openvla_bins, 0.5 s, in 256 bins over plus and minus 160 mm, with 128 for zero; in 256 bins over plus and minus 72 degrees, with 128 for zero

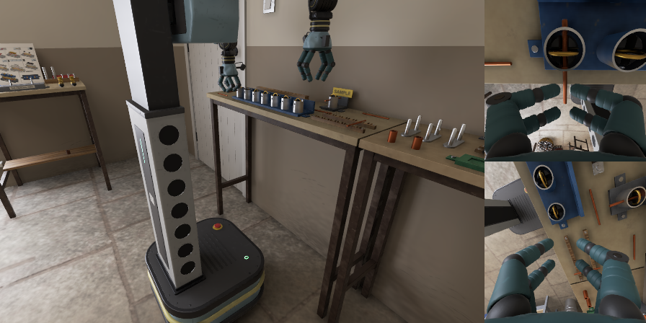R 241 -285 835, 0 90 43, 96 -12 24, 32, tips 19 -24 131, 19 24 131, -19 24 131, -19 -24 131. L -60 -322 1180, 1 90 43, 57 35 -75, 11, tips 19 14 109, 19 -14 109, -19 -14 109, -19 14 109. Base. Camera 1063, -1 -90 -43

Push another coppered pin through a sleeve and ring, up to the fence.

128 128 128 128 128 128 73 128 128 128 128 128 128 128 128 128 128 128 128 104 135 120 128 128 128 26 128 128 128 128 128 128 128 128 128 128 128 128 128 128 128
